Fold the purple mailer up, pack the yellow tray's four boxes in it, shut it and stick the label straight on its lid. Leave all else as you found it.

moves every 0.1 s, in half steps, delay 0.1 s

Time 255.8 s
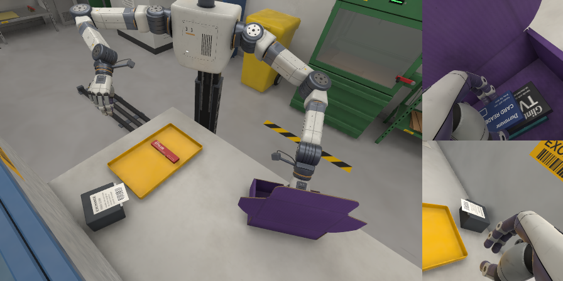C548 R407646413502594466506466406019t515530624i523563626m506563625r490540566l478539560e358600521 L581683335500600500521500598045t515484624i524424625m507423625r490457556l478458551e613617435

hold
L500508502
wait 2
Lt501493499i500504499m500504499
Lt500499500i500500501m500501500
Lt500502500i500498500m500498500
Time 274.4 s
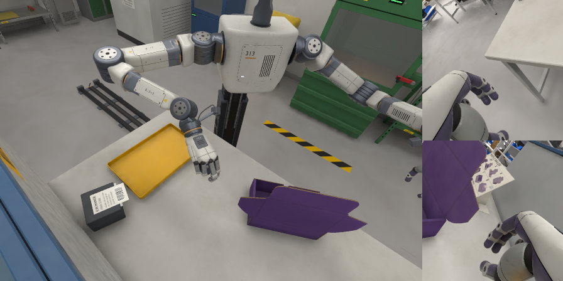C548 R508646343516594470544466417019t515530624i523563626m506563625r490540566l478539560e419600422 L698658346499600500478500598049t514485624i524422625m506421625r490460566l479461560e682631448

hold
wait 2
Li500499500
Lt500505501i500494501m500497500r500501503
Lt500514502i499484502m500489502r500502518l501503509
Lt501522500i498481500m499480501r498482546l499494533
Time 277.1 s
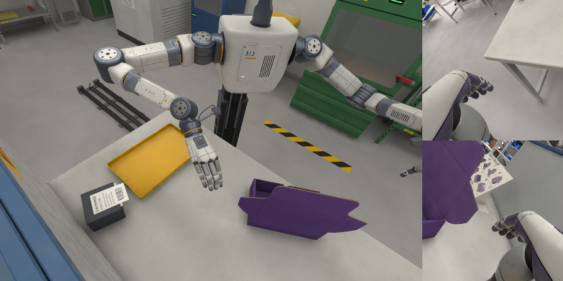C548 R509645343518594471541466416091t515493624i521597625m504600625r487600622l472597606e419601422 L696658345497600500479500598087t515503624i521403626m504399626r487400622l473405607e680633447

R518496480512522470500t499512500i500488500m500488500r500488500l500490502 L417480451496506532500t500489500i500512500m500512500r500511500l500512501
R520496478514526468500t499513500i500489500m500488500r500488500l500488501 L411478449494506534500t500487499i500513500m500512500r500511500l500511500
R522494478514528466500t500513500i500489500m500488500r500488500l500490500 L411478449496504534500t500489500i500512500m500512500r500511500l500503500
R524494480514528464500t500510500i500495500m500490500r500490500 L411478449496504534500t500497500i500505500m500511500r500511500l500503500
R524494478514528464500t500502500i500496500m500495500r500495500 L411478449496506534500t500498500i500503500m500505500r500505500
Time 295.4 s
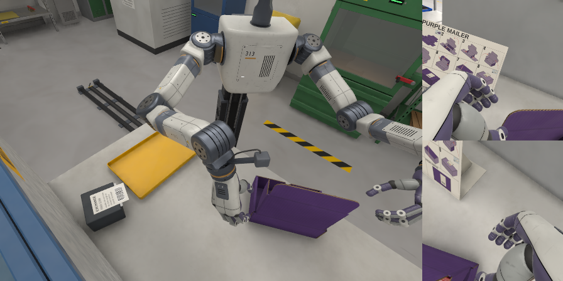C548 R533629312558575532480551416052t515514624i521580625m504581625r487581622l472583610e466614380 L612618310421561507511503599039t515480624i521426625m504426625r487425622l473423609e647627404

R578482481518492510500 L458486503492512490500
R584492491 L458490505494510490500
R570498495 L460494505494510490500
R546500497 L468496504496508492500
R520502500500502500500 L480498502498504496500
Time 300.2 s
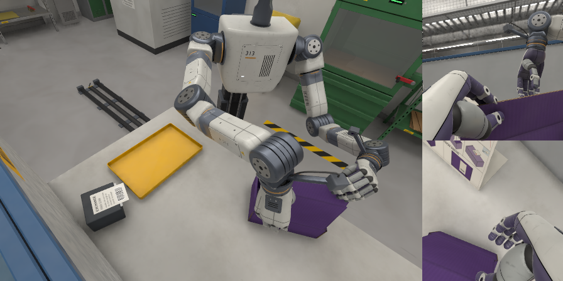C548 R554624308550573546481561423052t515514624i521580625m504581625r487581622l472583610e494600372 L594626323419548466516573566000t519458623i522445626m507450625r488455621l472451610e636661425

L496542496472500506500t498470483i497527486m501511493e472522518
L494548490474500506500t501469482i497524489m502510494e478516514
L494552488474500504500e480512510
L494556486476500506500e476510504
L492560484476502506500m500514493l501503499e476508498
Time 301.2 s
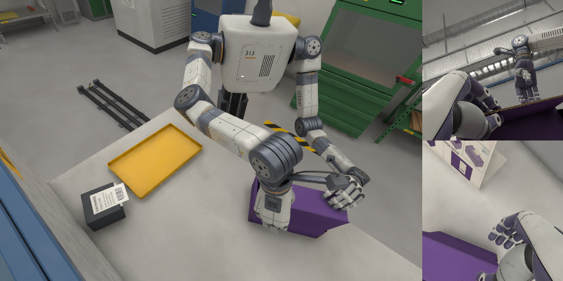C548 R554624308550573546481561423052t515514624i521580625m504581625r487581622l472583610e494600372 L593638322416518449507597523000t517460624i521448625m501446627r485445624l470446611e625666427

hold
R512520504t500503500i500498500m500499500r500497500l500497500
R524538514502500500500t500513499i500494500m500497500
R532552520t500506500i500497500m500498500r500498500
R536554522502498500500t501515497i500492499m500495499
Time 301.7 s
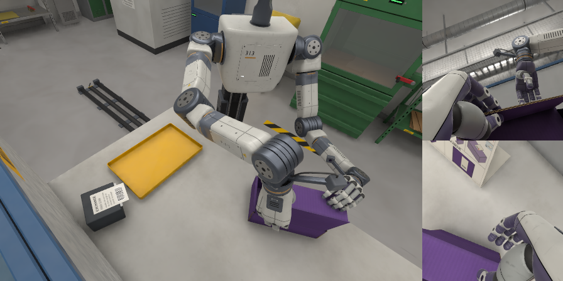C548 R557628311550573547481562424042t515520624i521577625m504579625r487578622l472580610e494603372 L593638322416518449507597523000t517460624i521448625m501446627r485445624l470446611e625666427

R534550522t500494500i500502500m500499500
R528542518502500498500e496526504
R522534514
R516526510
R510516504
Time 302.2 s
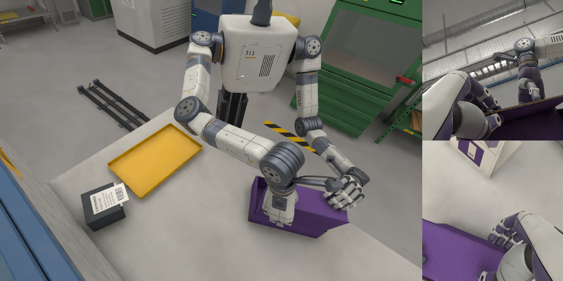C548 R565639317550572548482563424046t515517624i521578625m504577625r487578622l472580610e493612373 L593638322416518449507597523000t517460624i521448625m501446627r485445624l470446611e625666427

hold
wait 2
Lt504465480i498519490
hold
R502506492
hold
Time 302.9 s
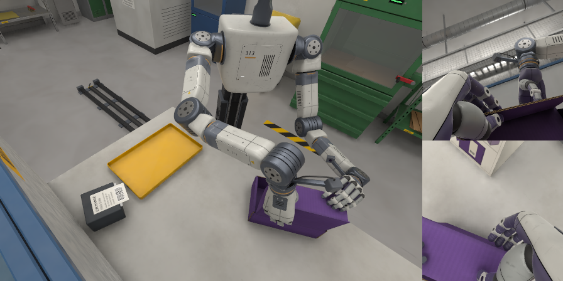C548 R565640317550572548482563424046t515516624i521578625m504577625r487578622l472580610e493613374 L593638322416518449507597523000t517460624i522449625m501446627r485445624l470446611e625666427

hold
Li497517491m504514493
hold
Rt500502500i500498500m500498500r500497500l500499500
Rt500506500i500497500r500496500l500496500
Rt501517497i500492499m500496499r500494500l500494500
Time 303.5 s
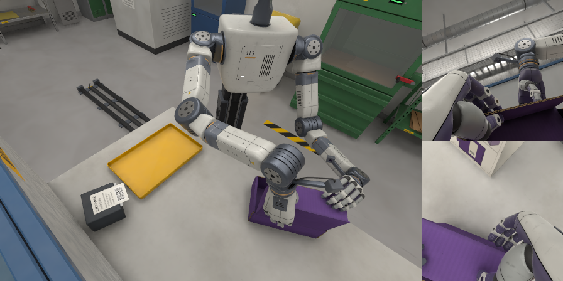C548 R565640317550572548482563424046t515516624i521578625m504577625r487578622l472580610e494613374 L593638322416518449507597523000t517460624i522449625m503446627r485445624l470446611e625666427

Rt500510499i500496500m500499500r500496500
Rt500506499m500498500r500499500l500496500
Rr500498499
hold
Lt505464479i497516492m502513493
Rr500499500
Rt499500501i500498500m500498500l500499500
Rt500514501
hold
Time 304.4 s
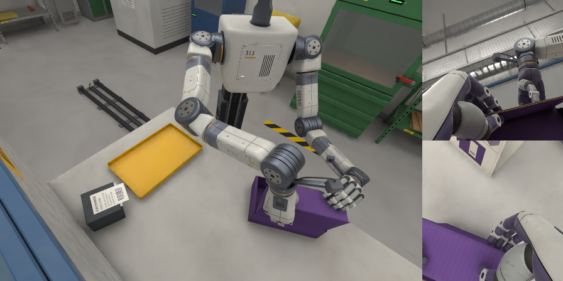C548 R565640317551572548482563424036t516521624i521572625m504573625r487575622l472573610e494613374 L593638322416518449507597523000t517461624i521450625m502447627r485445624l470446611e625666427

hold
Rm500497499
Rr500498500
hold
R502508496 Lt506462479i498514493m503512494r503512495l503507497
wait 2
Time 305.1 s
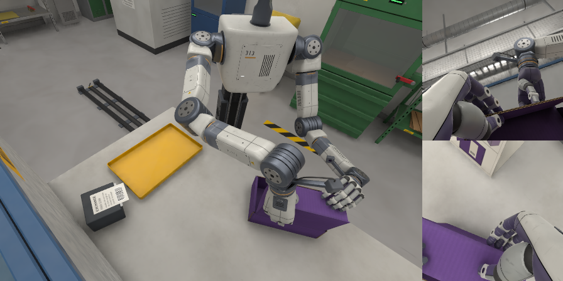C548 R565640317551572548482563424032t516525626i521571625m504573625r487575622l472572610e494613374 L593638322416518449507597523000t517462624i523450624m503447627r486445624l470446611e625666427

hold
Lt504474488i496510495m501508496r502508497l501504499
Lt501494498i499502499m500502499r500502499l500501500
Lt500501500i501499500m500499500r500499500l500498500
Lt500503500i502497500m500497500r500497500l498495500
L496510496t500505499i502492500m500492499r501494499l500494499
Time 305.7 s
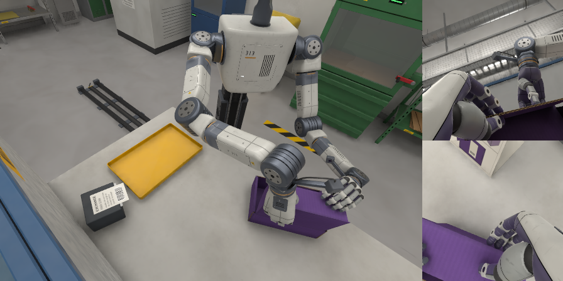C548 R565640317551572548482563424031t516526626i521571625m504573625r487574622l472572610e494613374 L593639322416519449507597524001t517464624i522450624m503446627r486444624l471444611e625666428

Rt500507499 Lt500513499i501484501m500487499r502485497l502484498
Lt499511500i499486501m501486498r501487496l502487498
Lt499505500m501493499r501492497l502492498
Li497496501m501499500r501500500l500499499
Rm500499500 L500500498500500500500t499498500i498498500r500503501l500502500
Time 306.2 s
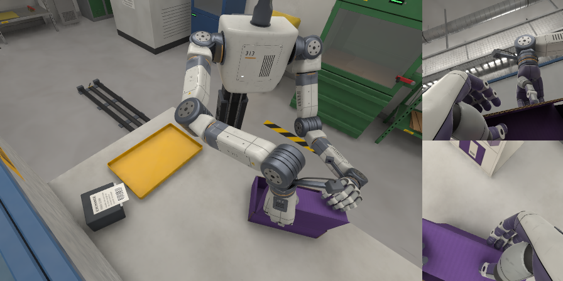C548 R565640316550572548482563424029t516527626i521571625m504572625r487574622l472572610e494613374 L593640321415519451506596527029t516476624i523434625m504430625r487428621l473427609e625666428

Lr500503501
hold
Lr500501500
hold
L506500502
L526496512e534500514
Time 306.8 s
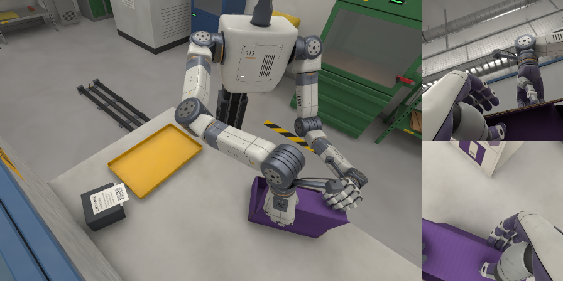C548 R565640316550572548482563424029t516527626i521571625m504572625r487574622l472572610e494613374 L593640321415519450506596527027t515474624i521432625m504432626r487431622l473429609e625666428

L546492523e552500523
L564488529e542502525
L572486525e532498516
L584480507
L594476489
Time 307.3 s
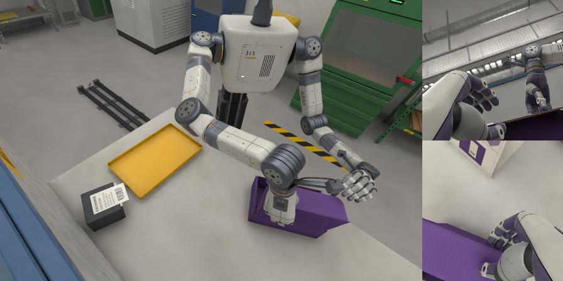C548 R565640317550572548482563424029t516527626i521571625m504572625r487574622l472572610e494613374 L607637327415519450506596527027t515474624i521432625m504432626r487431622l473429609e634666432

L598474477
L592476477
L574480481
L556486485
L526494492
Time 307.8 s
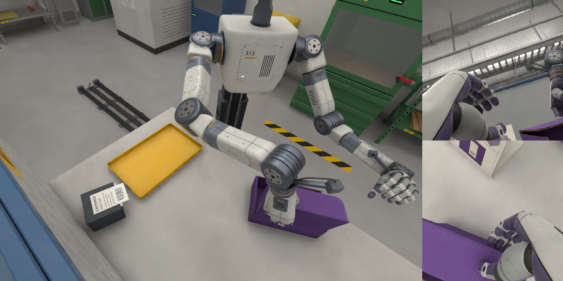C548 R565640316550572548482563424029t516527626i521571625m504572625r487574622l472572610e494613374 L630630323415519451506596527027t515474624i521432625m504432626r487431622l473429609e645656425

L508498496
hold
hold
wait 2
L500504496
hold
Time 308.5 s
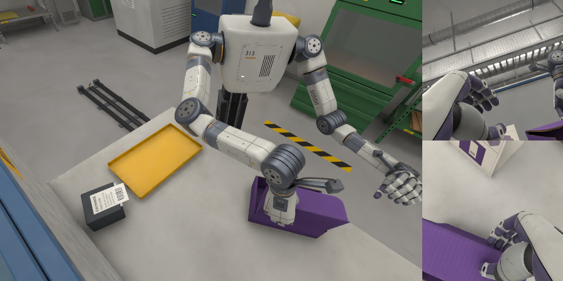C548 R565640316551572548482563424029t516527626i521571625m504572625r487574622l472572610e494613374 L632630322415519450506596527027t515474624i521432625m504432626r487431622l473429609e646654424

hold
L500502498
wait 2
R502504506494500504500
R506504518484500506500
R508504532476500506500
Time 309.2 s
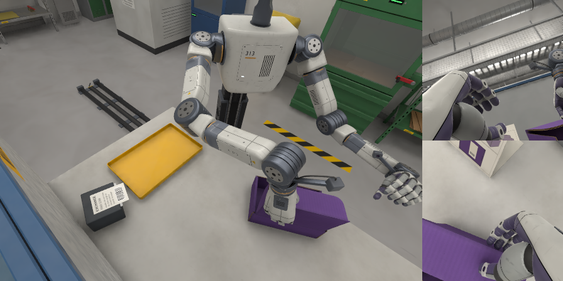C548 R566640317549574546481560422029t516527626i521571625m504572625r487574622l472572610e493613374 L632630322415519450506596527027t515474624i521432625m504432626r487431622l473429609e646654423

R511504540470500506500
R511508544466500508500
R513512546466500508500
R513514544468502508500
R513518544466500508500
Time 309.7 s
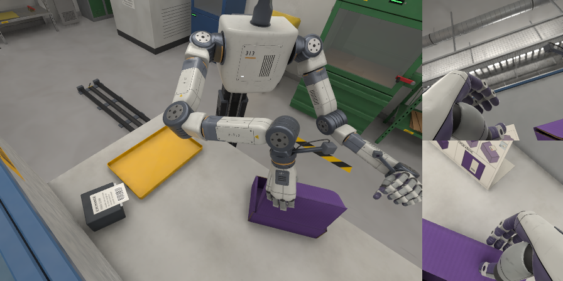C548 R568641327544587522478535409028t516528626i521571625m504572625r487574622l472572610e484619376 L632630322415519451506596527027t515474624i521432625m504432626r487431622l473429609e646654423

R513520544466500508500e480514508
R513524542468500508500e486512506
R513528542468500508500
R511530540468500508500
R511534538466500508500
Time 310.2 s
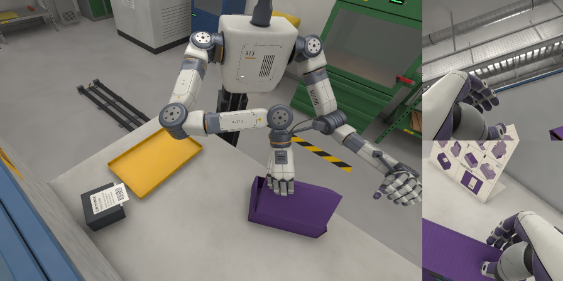C548 R571645338537593494477503403027t516529626i521571625m504572625r487574622l472572610e479622378 L632630322415519450506596527027t515474624i521432625m504432626r487431622l473429609e646654423

R510536536466500508500
R510540534466502508500
R508542528468502508500e514520506
R508538524472500508500
R506530522476500506500
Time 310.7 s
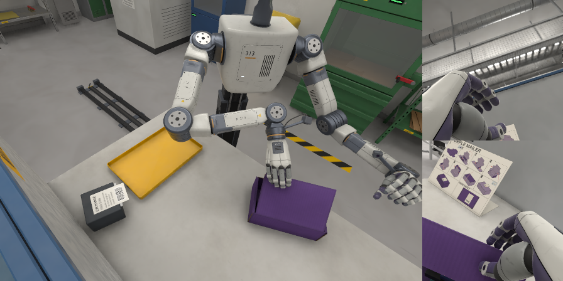C548 R573652346530589466477472407028t516529626i521571625m504573625r487574622l472572610e481628380 L632630322415519450506596527027t515474624i521432625m504432626r487431622l473429609e646654423

R502520514484500504500
R502512504
hold
hold
R500512498494502502500
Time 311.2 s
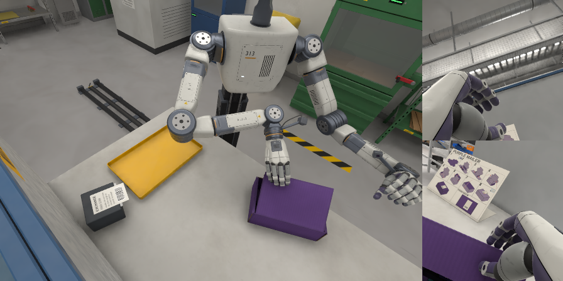C548 R573655348528586457478462410028t516529626i521571625m504573625r487574622l472572610e483630380 L632630322415519450506596527027t515474624i521432625m504432626r487431622l473429609e646654423

R502520502488504502500
R504526504484504504500
R504524506482502504500
R502526506482502504500
R502526506482502504500e514510504
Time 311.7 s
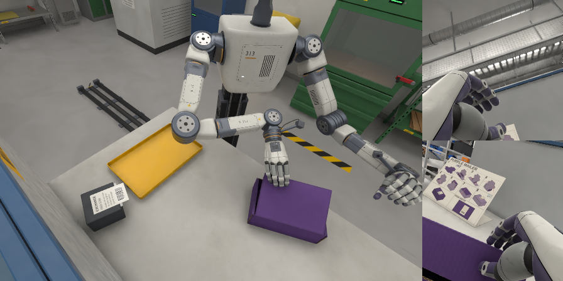C548 R574659349525581447478451416028t516529626i521571625m504573625r487575622l472572610e485633381 L632630322415519450506596527027t515474624i521432625m504432626r487431622l473429609e646654423

R502528508482502506500e516508502
R502526508482500506500
R502528508482500504500
R502528506482500504500
R500526506482502504500
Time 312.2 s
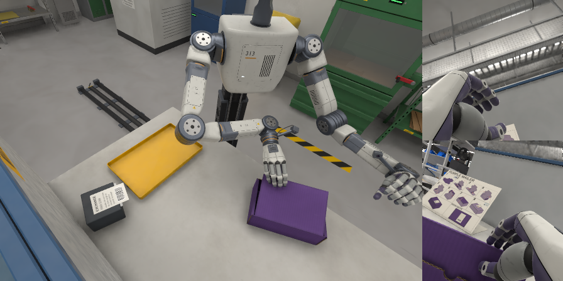C548 R575664351521573435480438424028t516529626i521571625m504574625r487575622l472572610e489636382 L632630322415519450506596527027t515474624i521432625m504432626r487431622l473429609e646654423

R500522504484502504500
R500516502
hold
R500502498500500500500
R500502498
Rt500504499m500498499
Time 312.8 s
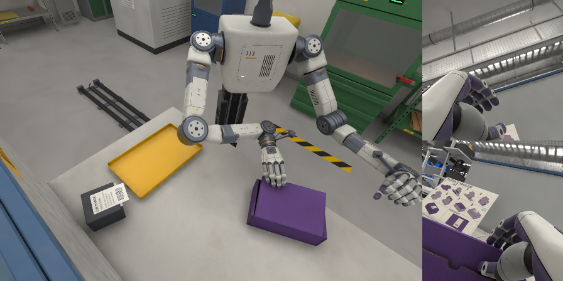C548 R575668352519566427482430431029t516529626i521571625m504574625r487575622l472572610e491638383 L632630322415519450506596527027t515474624i521432625m504432626r487431622l473429609e646654423

R500502500508502500500t500501500m500499500r500499500
R502500502514506502500t500499500i500501500m500501500r500501500l500501500e506496498
R502500502518506504500t500497500i500504500m500503500r500504500l500504500
R502500504520506502500t500494500i500506500m500505500r500505500l500506500
R502500504522506502500t499482498i500514500m500514500r500514500l500513500
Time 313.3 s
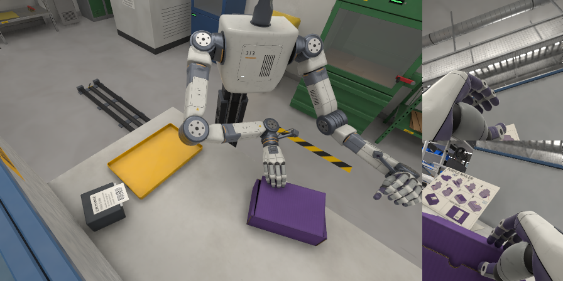C548 R575668352515574434480437425033t516527626i521573625m504576625r487578622l472574610e492638383 L632630322415519450506596527027t515474624i521432625m504432626r487431622l473429609e646654423

R502500504520506504500t499485498i500511500m500515499r500514499l500508500
R504502502518506504500t499491498i500504500m499510499r500509499l500504499
R504502502518506502500i500497500m500499500r500498499
R502502502518504502500i500496500m500492501r500491500e508496498
R502504502518504504500i500497500m500490500r500491500
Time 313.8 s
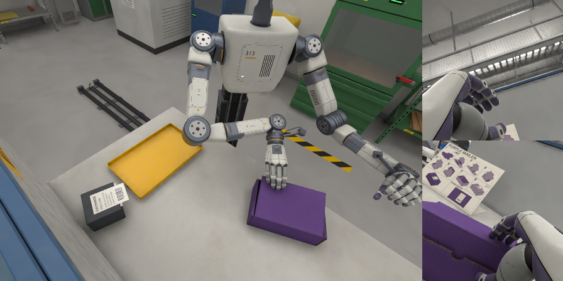C548 R575669354510585448477451416058t515513624i521583625m504589625r487589621l472583609e495639384 L632630322415519450506596527027t515474624i521432625m504432626r487431622l473429609e646654423

R502504504518504504500i500497500
R502506504518502504500t500501500m500493499r500496500
R504504504518502502500m500494500r500499500
R504504502518504502500m500494500
R502504502518504502500m500495500
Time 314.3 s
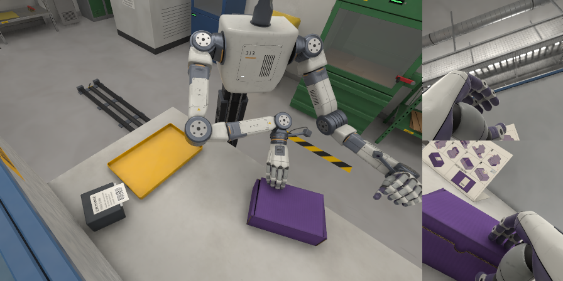C548 R576670355507592462476465410053t515513624i521580625m504581625r487581621l472583609e496639384 L632630322415519450506596527027t515474624i521432625m504432626r487431622l473429609e646654423

R500506502516502504500
R500506500514502502500
R502506500512502502500
R502504498512502502500
R502504500514500502500
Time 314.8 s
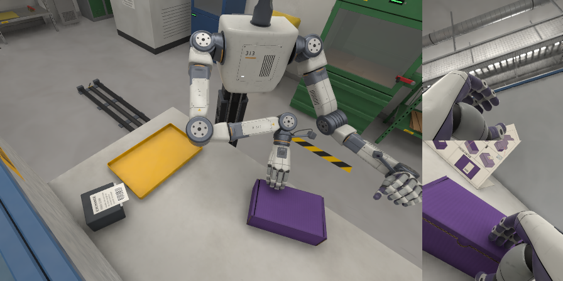C548 R576672356504597475475476406051t515513624i521580625m504579625r487581621l472583609e498639384 L632630322415519450506596527027t515474624i521432625m504432626r487431622l473429609e646654423

R502506500514500502500m499499500
R500508500512502504500e506496496
R500512498508502502500m499500500
R500514498506500500500
R500512500m500501500
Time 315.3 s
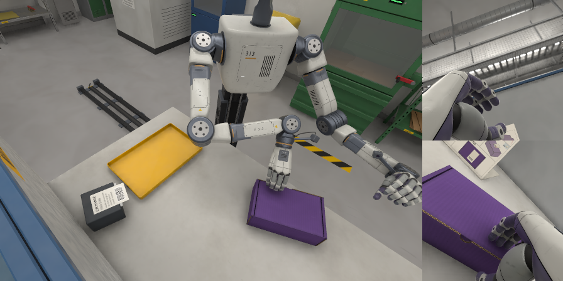C548 R576674356502599484474485404051t515513624i521580625m503578625r487581621l472583609e499639384 L632630322415519450506596527027t515474624i521432625m504432626r487431622l473429609e646654423

R500504500m501501500
R500490500m501501500
R500470498m501501501
R500450498
R500444500
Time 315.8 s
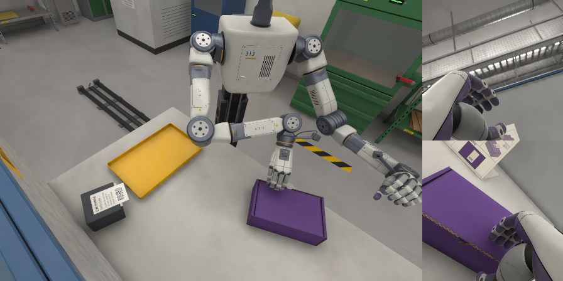C548 R576670356502599485474486404052t515513624i521580625m504580625r487581621l472583609e499639383 L632630322415519450506596527027t515474624i521432625m504432626r487431622l473429609e646654423

R500450502e508474488
R500458500
R500476500
hold
hold
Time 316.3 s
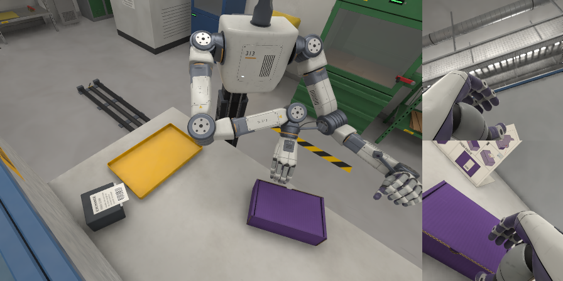C548 R576660356502599485474486404052t515513624i521580625m504580626r487581621l472583609e501633381 L632630322415519451506596527027t515474624i521432625m504432626r487431622l473429609e646654423

hold
hold
R500500500
R500498502
Re502492496
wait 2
R486498494502486502500
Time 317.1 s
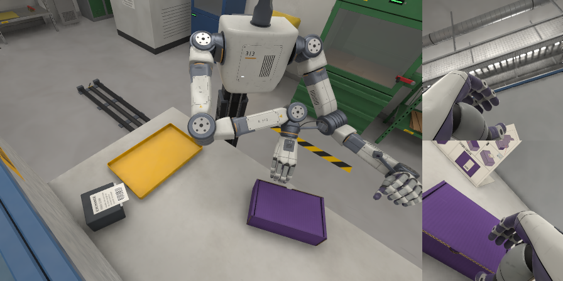C548 R576660356502599485474486404052t515513624i521580625m504580626r487581621l472583609e501632380 L632630322415519450506596527027t515474624i521432625m504432626r487431622l473429609e646654423

R470496484506470506500
R456494477508454506500
R448492473510446506500
R444492469512440506500e388466506
R446492469512440508500e396460509
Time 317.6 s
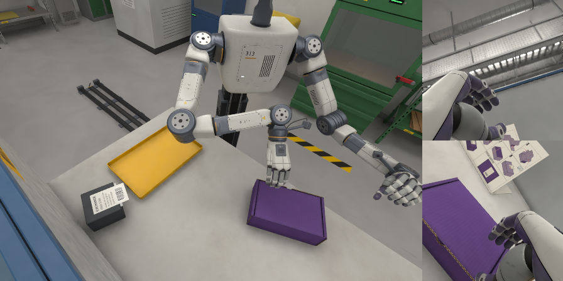C548 R567659352501600492510492401052t515513624i521580625m504580626r487581621l472583609e484629379 L632630322415519450506596527027t515474624i521432625m504432626r487431622l473429609e646654423

R446490469510440508500
R444492469510438506500
R444492469512438506500
R444492469512440508500
R448490469510442506500
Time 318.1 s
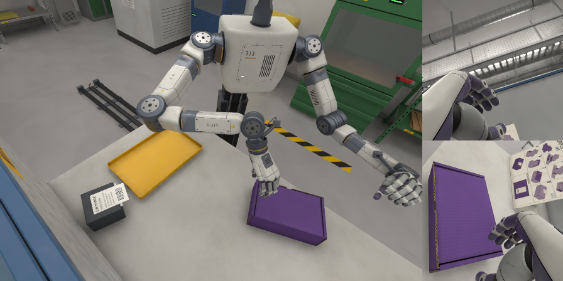C548 R552657344495600502562505422052t515513624i521580625m504580626r487581621l472583609e461620384 L632630322415519450506596527027t515474624i521432625m504432626r487431622l473429609e646654423

R450492471510444506500
R456494475508452506500
R468496482506464504500
R482498490504480502500
R494500498502492502500 L500500500
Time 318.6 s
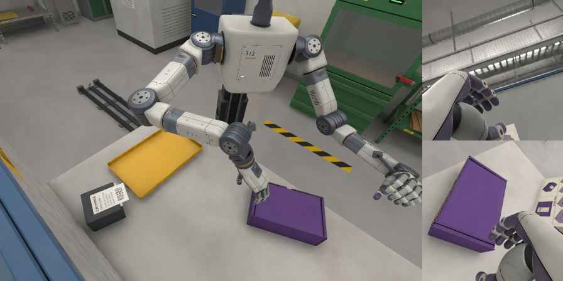C548 R540655338488599506588513455052t515513624i521580625m504580626r487581621l472583609e454615386 L632630322415519450506596527027t515474624i521432625m504432626r487431622l473429609e646654423

hold
hold
hold
L500500500 B497498495
B492494487
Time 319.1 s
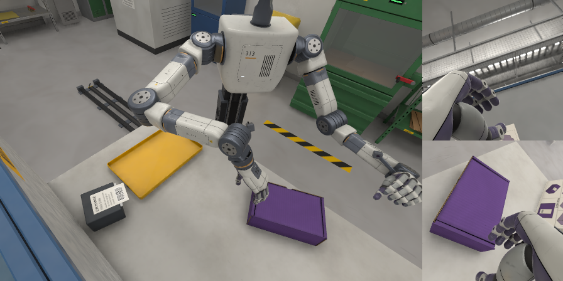C548 R540655338488599506589514456052t515513624i521580625m504580626r487581621l472583609e454615385 L632630322415519451506596527027t515474624i521432625m504432626r487431622l473429609e646654423

B487489477
R494498504 B482483468
B478478459
B473473451
B470468444
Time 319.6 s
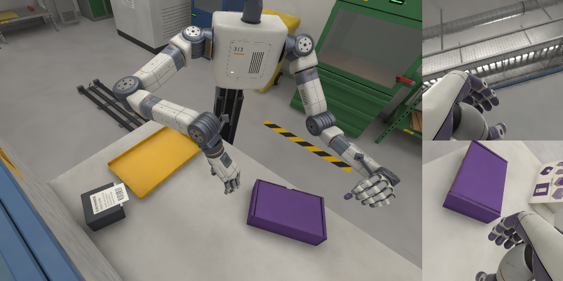C548 R519655346488599507584514448052t515513624i521580625m504580626r487581621l472583609e438615402 L609630321411519459509596526027t515474624i521432625m504432626r487431622l473429609e632654421

B467461437
B465456431
B465451426
B466445422
B467440419
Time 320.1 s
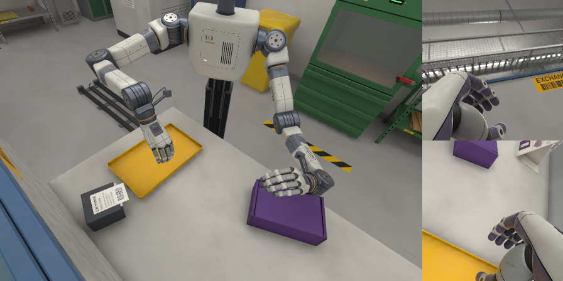C548 R458655378491599510567514427052t515513624i521580625m504580626r487581621l472583609e399615447 L538630330403519484515596523027t515474624i521432625m504432626r487431622l473429609e593654419

B470438419
B474436417
B479436419
B483435420
B487438424
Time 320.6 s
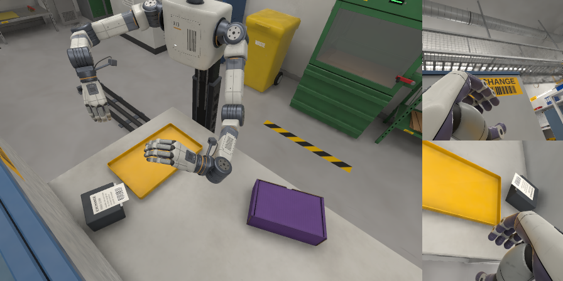C548 R398655421494599512545514412052t515513624i521580625m504580626r487581621l472583609e358615510 L462630353403519511521596518027t515474624i521432625m504432626r487431622l473429609e534654426

B491441427
B496446433
B499451438
B501457444
B503464453
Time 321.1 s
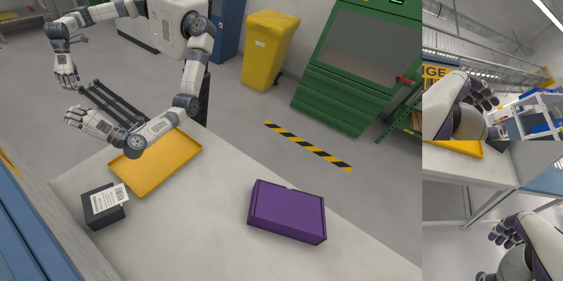C548 R345655474498599513518513403052t515513624i521580625m504580626r487581621l472583609e334615567 L387630391410519538525596511027t515474624i521432625m504432626r487431622l473429609e482654439

B503471461
B503477469
B503485479
B501492489
hold
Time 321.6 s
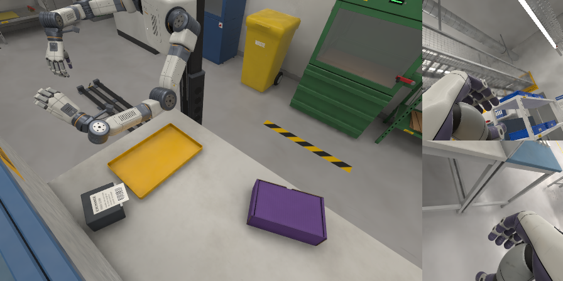C548 R327655497499599513506513401052t515513624i521580625m504580626r487581621l472583609e326615594 L359630410415520549527596508027t515474624i521432625m504432626r487431622l473429609e455654447

hold
hold
hold
hold
hold
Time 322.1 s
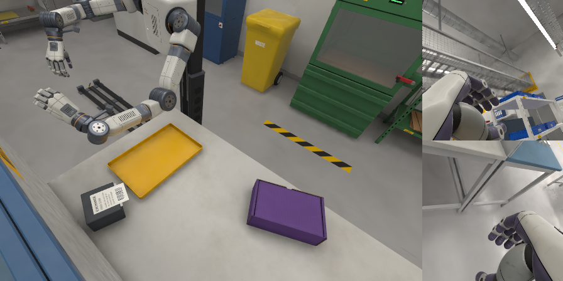C548 R327655497499599514506514401052t515513624i521580625m504580626r487581621l472583609e326615595 L359630409415519549526596508027t515474624i521432625m504432626r487431622l473429609e454654448

hold
hold
hold
Lt500503501i500496501m500498500r500501500
Lt500514503i501484503m500490502r501510495l501505499
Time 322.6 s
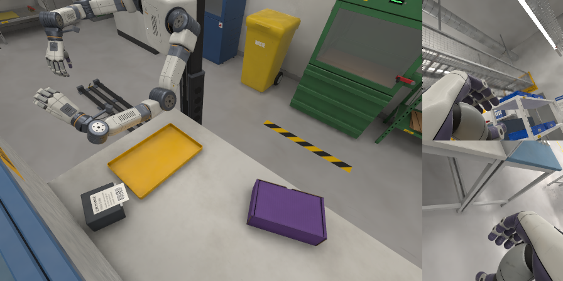C548 R327655497499599514506514401052t515513624i521580625m504580626r487581621l472583609e326615595 L359630409415519549526596508028t515474624i521432625m504432626r487431622l473429609e454654448

Lt500527501i502471501m501476502r502523478l504521490
Lt500531498i502470498m502470500r502527458l507532471
Lt500525497i501480497m502472498r500516457l505525456
Lt500514497i501490497r500505472l501509464
Lr501500489l500500482
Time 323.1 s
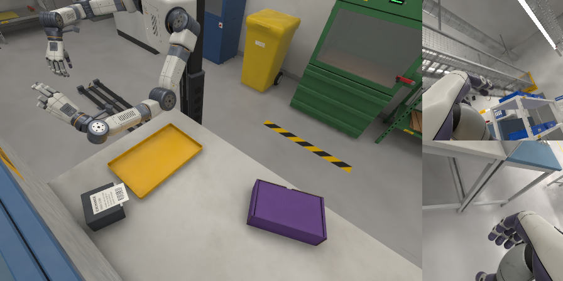C548 R327655497499599514506514401052t515513624i521580625m504580626r487581621l472583609e326615595 L359630409415519549526596508092t515506624i523398625m506401627r489460581l479462581e454654448

Ll500498495
Lr501500498l501500498
Lr501500498
L510502494500498496500t500484502i500508500m500511500r500499496l500500498
L532506480498492490500t500483502i500509500m500512500
L555512463498486482500t500485501m500511500r500500498
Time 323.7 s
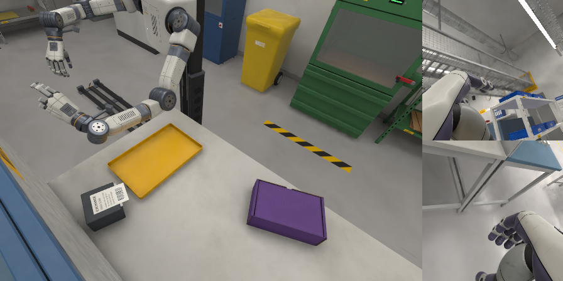C548 R327655497499599514506514401052t515513624i521580625m504580626r487581621l472583609e326615595 L359630409415520548527596508096t515509624i524400626m506396626r490460568l479461561e455654448

L575518451496480474500t500489500i500508499m500511500
L587518445496476470500t500489500i500510500m500512500
L589518443496476468500t500487500i500510500m500512500
L587520443496476468500t500489500i500511500m500512500e600482481
L587520441494476468500t500491500i500511500m500512500e598474483
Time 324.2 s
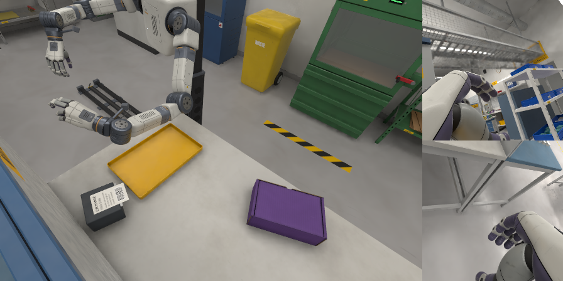C548 R327655497499599514506514401052t515513624i521580625m504580626r487581621l472583609e326615595 L376635397414539534545589511059t515489625i524415626m506414626r490460566l479461560e476655445

L587520441494476470500t500492500i500512500m500512500e588470485
L587520441496476470500t501494498i500504499m500504498r500500499e582466489
L587520441496476468500t500498500i500504500m500504500e578460489
L585520441496476468500t501491498i500506499m500506499l500500499e570458491
L585520441496476468500t500500501i500502500m500502501l501500500e566454491
